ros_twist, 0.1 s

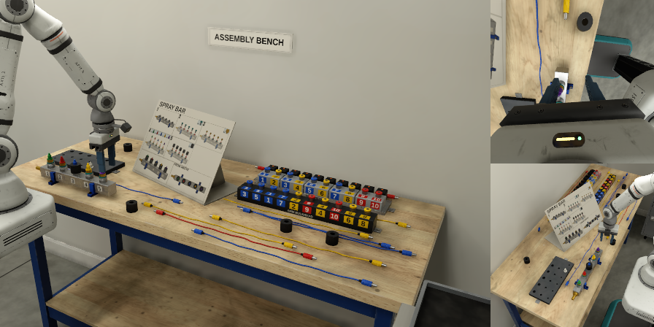R 376 -113 133, -1 1 -100, -98 -20 0, 50. Base. Camera -716 -1198 741, 82 43 -38, 47 -88 1

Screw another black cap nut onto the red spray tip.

twist: {linear: {x: -0.042, y: -0.238, z: -0.112}, angular: {x: 0.01, y: 0.00, z: 1.34}}
gripper: {position: 0.050}
cmd_vel: {linear: {x: 0.000, y: 0.000}, angular: {z: 0.00}}
